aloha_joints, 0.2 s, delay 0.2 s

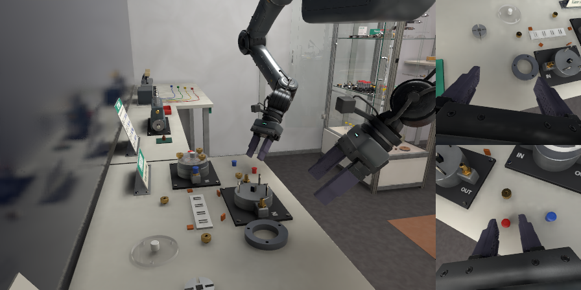R joints -6 56 -88 117 49 -32 -149, 188 -188 910, 59 22 -78, 35 -94 -1, 36. L joints -39 36 11 128 -43 -27 -144, 330 264 1030, 55 -38 -74, -57 -82 0, 94. Torso joints 639. Base. Camera 742 680 1299, -41 -85 -33, -90 43 -1
[-0.676, 0.634, 0.186, 2.234, -0.753, -0.478, -2.508, 1.00, -0.110, 0.980, -1.534, 2.040, 0.853, -0.550, -2.606, 0.38, 0.639, 0.000, 0.000, 0.000]

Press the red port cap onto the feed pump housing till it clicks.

[-0.677, 0.634, 0.186, 2.234, -0.753, -0.477, -2.509, 1.00, -0.103, 0.947, -1.572, 2.015, 0.916, -0.516, -2.635, 0.38, 0.639, 0.000, 0.000, 0.000]
